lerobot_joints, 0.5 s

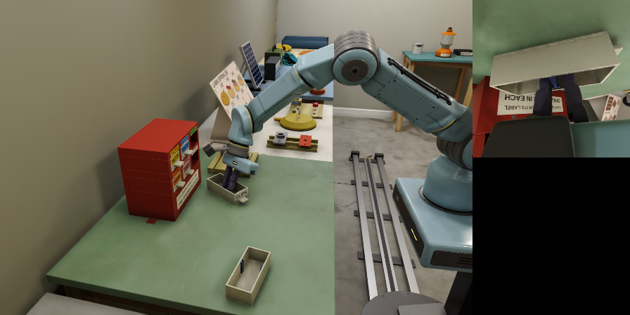R joints -16 52 -27 87 49 54 68, 694 69 35, 25 34 -90, -80 60 1, 14. Torso joints 505. Base. Camera 522 917 552, 15 -88 -45, -99 -16 -1
{"j1.pos": -16.5, "j2.pos": 52.1, "j3.pos": -27.0, "j4.pos": 86.6, "j5.pos": 48.5, "j6.pos": 54.5, "j7.pos": 68.3, "grip.pos": 19, "t1.pos": 504.6, "forward.pos": 0.0, "left.pos": 0.0, "turn_left.pos": 0.0}

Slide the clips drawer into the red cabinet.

{"j1.pos": -20.7, "j2.pos": 47.4, "j3.pos": -29.0, "j4.pos": 88.5, "j5.pos": 39.9, "j6.pos": 50.2, "j7.pos": 61.1, "grip.pos": 19, "t1.pos": 504.6, "forward.pos": 0.0, "left.pos": 0.0, "turn_left.pos": 0.0}
